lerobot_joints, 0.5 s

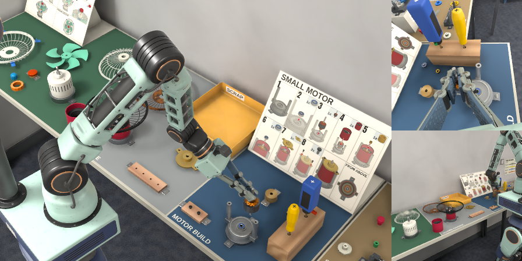R joints 22 40 20 130 -112 54 -20, 473 -213 152, 33 -67 -67, -90 -44 0, 7. Torso joints 440. Base. Camera -314 -905 1418, 46 55 -70, 76 -65 -1
{"j1.pos": 22.0, "j2.pos": 40.5, "j3.pos": 19.6, "j4.pos": 130.4, "j5.pos": -111.6, "j6.pos": 54.4, "j7.pos": -19.9, "grip.pos": 5, "t1.pos": 439.9, "forward.pos": 0.0, "left.pos": 0.0, "turn_left.pos": 0.0}

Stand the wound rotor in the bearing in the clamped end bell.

{"j1.pos": 23.8, "j2.pos": 38.1, "j3.pos": 19.4, "j4.pos": 136.6, "j5.pos": -114.7, "j6.pos": 55.4, "j7.pos": -15.4, "grip.pos": 0, "t1.pos": 440.2, "forward.pos": 0.0, "left.pos": 0.2, "turn_left.pos": 0.0}
